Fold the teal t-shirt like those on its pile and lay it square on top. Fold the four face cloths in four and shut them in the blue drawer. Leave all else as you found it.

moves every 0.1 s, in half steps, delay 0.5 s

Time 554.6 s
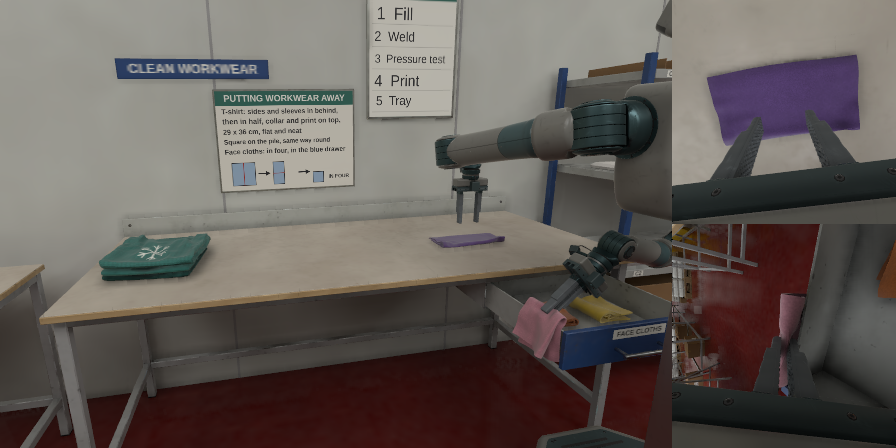C514 R644634511427567485565574514010e770603556 L629602649500600500598501520062e590526575

R541534507e542486505
R541538507500500498500e542486503
R540538507500500498500e541488501
R540540507501500496500
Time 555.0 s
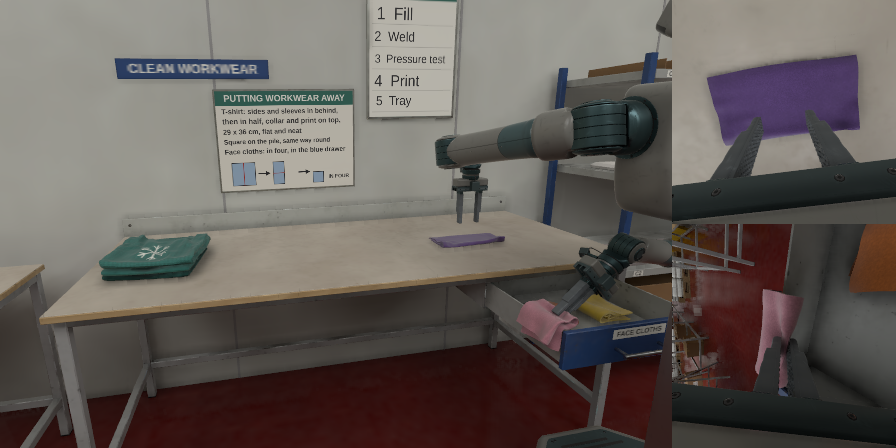C514 R653637513428568485566574514010e780601556 L629602649500600500598501520062e590526575

R538542506
R538544506
R540540507500500498500
R541532509
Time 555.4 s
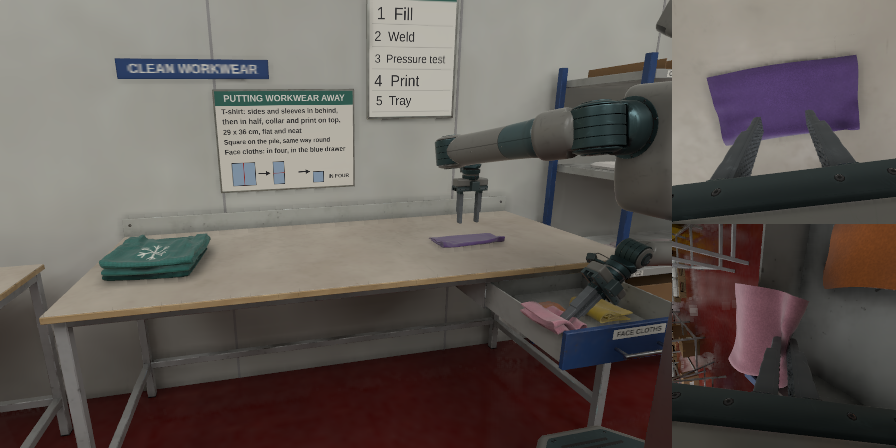C514 R660643515429569485567573514010e787599556 L629602649499600500598501520062e590526575

R543522509
R547516510e541478507
R547510508e541478507
R545506508e539476509
